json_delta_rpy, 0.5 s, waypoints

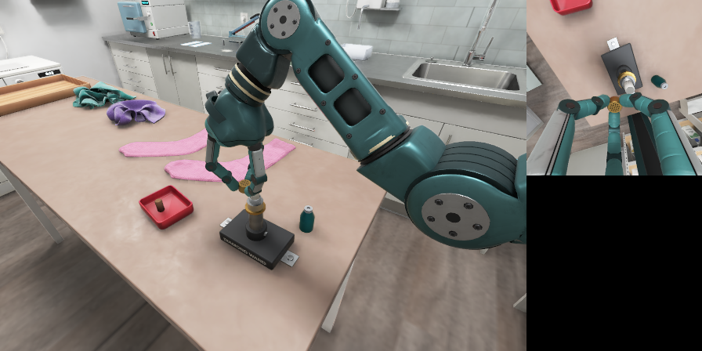R 645 -54 187, 0 0 -100, -83 -55 0, 18, tips 0 -16 152, 15 9 152, -15 9 152. Base. Camera 436 227 460, 42 -69 -60, -86 -51 -2

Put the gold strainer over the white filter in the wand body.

{"arm": {"position": {"x": 0.0, "y": -30.1, "z": -11.0}, "rotation": {"roll": 0.0, "pitch": 0.1, "yaw": 0.0}, "grip": 0.02, "thumb": {"thumb_x": 0.0, "thumb_y": 7.5, "thumb_z": -3.5}, "index": {"index_x": -10.1, "index_y": -5.5, "index_z": -5.3}, "middle": {"middle_x": 10.0, "middle_y": -6.0, "middle_z": -4.8}}}
